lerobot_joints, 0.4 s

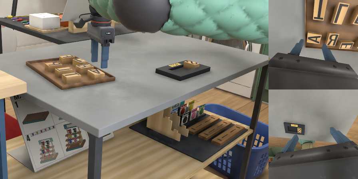R joints 126 63 -107 114 -70 98 -130, 656 -353 314, 0 0 -100, 0 -100 0, 110. L joints 95 35 -99 96 -87 84 111, 822 112 63, 0 0 -100, 78 -63 0, 64. Torso joints 545. Base. Camera 330 1151 404, 31 -88 -35, -93 -36 8
{"right_j1.pos": 125.7, "right_j2.pos": 62.8, "right_j3.pos": -106.6, "right_j4.pos": 114.0, "right_j5.pos": -69.6, "right_j6.pos": 97.5, "right_j7.pos": -129.8, "right_grip.pos": 100, "left_j1.pos": 95.1, "left_j2.pos": 35.3, "left_j3.pos": -98.8, "left_j4.pos": 95.7, "left_j5.pos": -86.6, "left_j6.pos": 83.5, "left_j7.pos": 111.1, "left_grip.pos": 58, "t1.pos": 545.3, "forward.pos": 0.0, "left.pos": 0.0, "turn_left.pos": 0.0}

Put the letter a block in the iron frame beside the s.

{"right_j1.pos": 125.6, "right_j2.pos": 62.9, "right_j3.pos": -106.6, "right_j4.pos": 114.1, "right_j5.pos": -69.6, "right_j6.pos": 97.4, "right_j7.pos": -129.8, "right_grip.pos": 100, "left_j1.pos": 94.3, "left_j2.pos": 35.6, "left_j3.pos": -99.3, "left_j4.pos": 95.2, "left_j5.pos": -87.7, "left_j6.pos": 82.4, "left_j7.pos": 114.3, "left_grip.pos": 58, "t1.pos": 546.6, "forward.pos": 0.0, "left.pos": 0.0, "turn_left.pos": 0.0}
